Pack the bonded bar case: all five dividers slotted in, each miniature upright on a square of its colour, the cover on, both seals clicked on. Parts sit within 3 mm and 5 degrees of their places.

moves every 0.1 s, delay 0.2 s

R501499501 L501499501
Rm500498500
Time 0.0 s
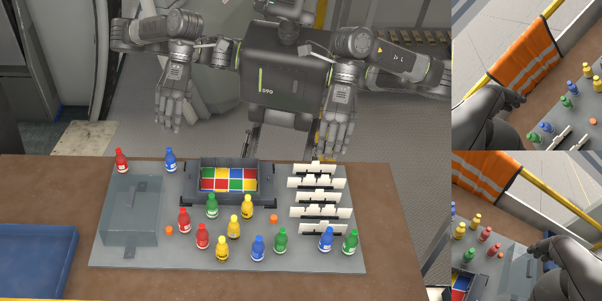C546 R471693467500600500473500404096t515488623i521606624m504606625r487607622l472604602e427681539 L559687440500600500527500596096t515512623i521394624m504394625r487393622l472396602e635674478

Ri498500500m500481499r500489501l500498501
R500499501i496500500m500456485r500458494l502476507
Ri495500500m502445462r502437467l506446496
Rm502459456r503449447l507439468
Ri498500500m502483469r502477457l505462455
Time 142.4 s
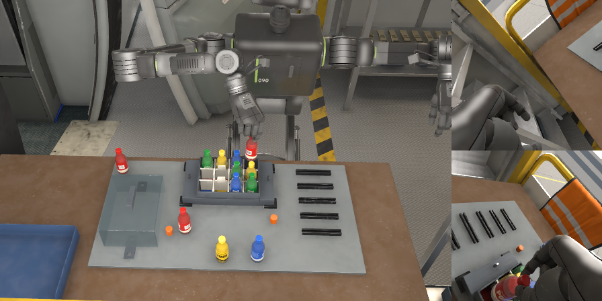C546 R518725478502600495547495412003t515533624i516558625m507545562r490542556l478541551e429693519 L647718480500600494504506600021t515478624i515428626m507457574r490460566l479461559e680714565

R498535499
R499539500500500499500
R499535501e497515499
R499523501
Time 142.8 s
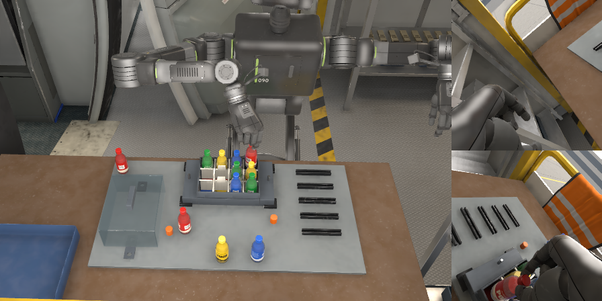C546 R518737478503600495547495412003t515533624i516558625m507545562r490542556l478541551e428699519 L647718480500600494504506600021t515478624i515428626m507457574r490460566l479461559e680714565

R499510501
R499503501
hold
hold
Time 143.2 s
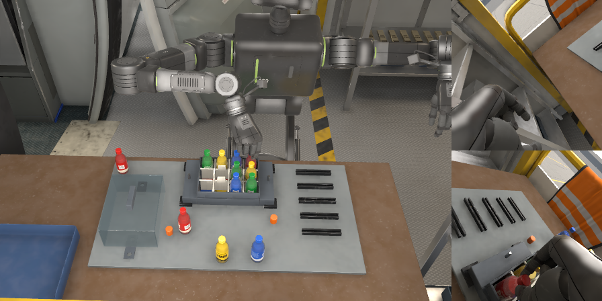C546 R518743478504600495547494412003t515533624i516558625m507545562r490542556l478541551e427702519 L647718480500600494504506600021t515478624i515428626m507457574r490460566l479461559e680714564

hold
R499500500500501500500t502510497i501491497
Rt501503499i501497499
R499499500t500499500i500501500
R498499501500499500500t500499500i500501500
R499498501t500498500i500502500
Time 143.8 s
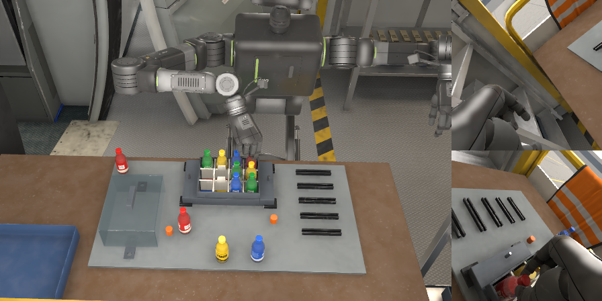C546 R518743478503600495546494411005t515532624i516559626m507545562r490542556l478541551e428702518 L647718480500600494504506600021t515478624i515428626m507457574r490460566l479461559e680714564

R499496500t500498500i499502500
R499489500t500495500i499507500m500500502r500499501l500499501
R496482498500502500500t500492500i499510500r500497503l501498503
R488474490500505500500m499499507r500499506l501498505
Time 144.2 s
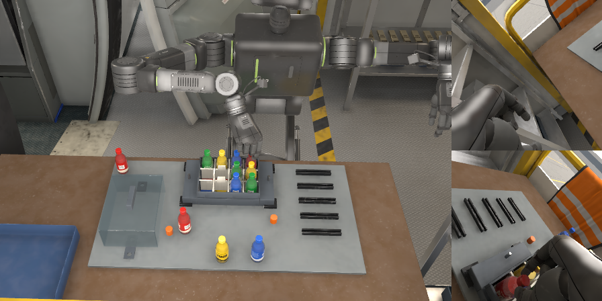C546 R518742478503600496547494412009t515529624i515562626m507545563r490542556l478541551e427701519 L647718480500600494504506600021t515478624i515428626m507457574r490460566l479461559e680714564

R479471479500509500500t500496500m500497506r500499505
R468477468500511500500m500498505
R462487461500512500500m500499504r500500502l500500502
R458497458500512500500r500500502e492503508
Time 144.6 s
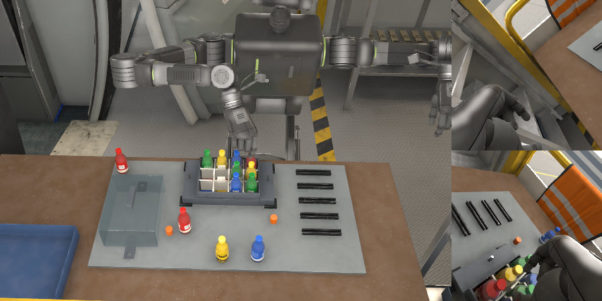C546 R510731468503600495536495407018t515523624i515571626m507542570r490540562l479539556e426698521 L647718480500600494504506600021t515478624i515428626m507457574r490460566l479461559e680714564

R458502457500512500500r500500502l500500502
R459505457499512500500m500501502r500500502
R459507458499512501500r500500502l500500502
R459508458499512501500
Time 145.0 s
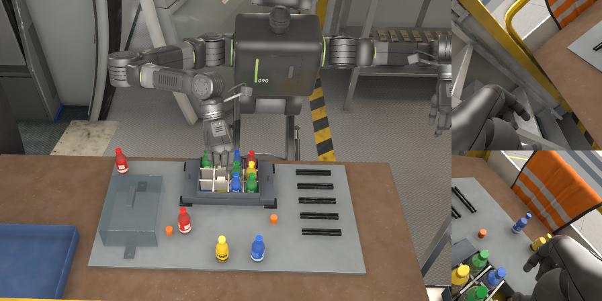C546 R494732451502600495520495402019t514523624i515571626m507543573r490540565l478539558e424700523 L647718480500600494504506600021t515478624i515428626m507457574r490460566l479461559e680714564

R459508458499512500500m500501501
R461509460500511500500
R463508462499511500500
R471506470499509501500
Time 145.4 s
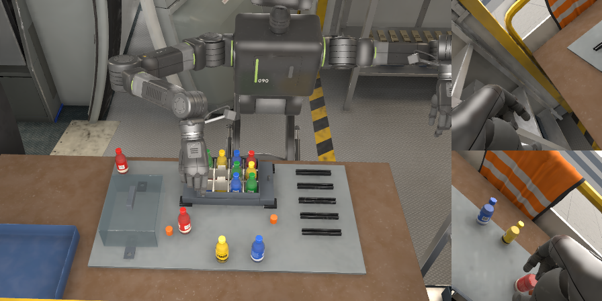C546 R480735437501600495506495400019t514523624i515571626m507544574r490540566l478539560e425703521 L647718480500600494504506600021t515478624i515428626m507457574r490460566l479461559e680714564

R480504480499506500500
R490501491499503500500
hold
R500498501
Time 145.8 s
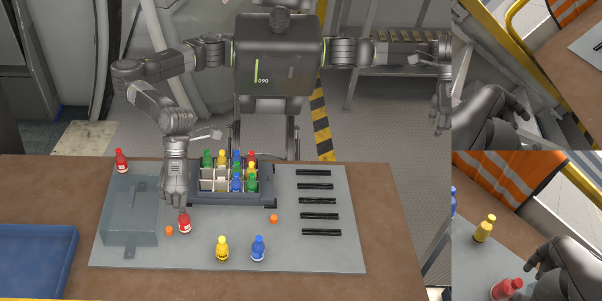C546 R471738427501600495497495400019t514523624i515571626m507544574r490540566l478539560e427704519 L647718480500600494504506600021t515478624i515428626m507457574r490460566l479461559e680714564

hold
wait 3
R501499502
hold
hold
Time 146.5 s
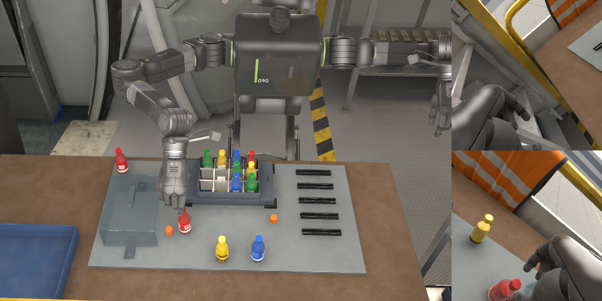C546 R471738427500600494497494400019t514523624i515571626m507544574r490540566l478539560e427704519 L647718480500600494504506600021t515478624i515428626m507457574r490460566l479461559e680714564

hold
R499505501
R498512501
R498517501501500501500
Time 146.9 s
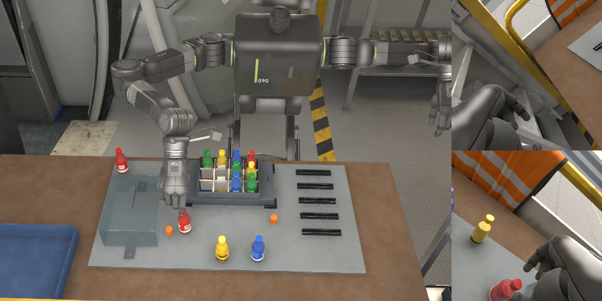C546 R471738427500600494497494400019t514523624i515571626m507544574r490540566l478539560e427704519 L647718480500600494504506600021t515478624i515428626m507457574r490460566l479461559e680714564

R498516500e499502501
R499510500500500500500
hold
hold
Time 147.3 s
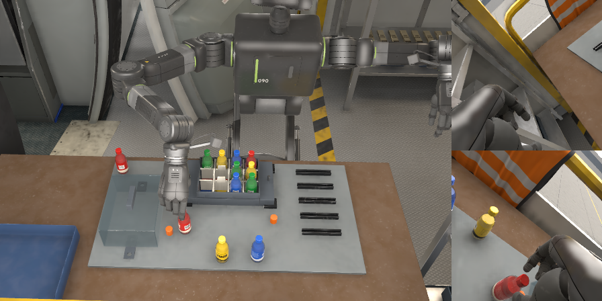C546 R471744427500600495497495400019t514523624i515571626m507544574r490540566l478539560e426706519 L647718480500600494504506600021t515478624i515428626m507457574r490460566l479461559e680714564

hold
Rt500505500i500494500
hold
Rt500505500i500494500
Rt501505500i501494500
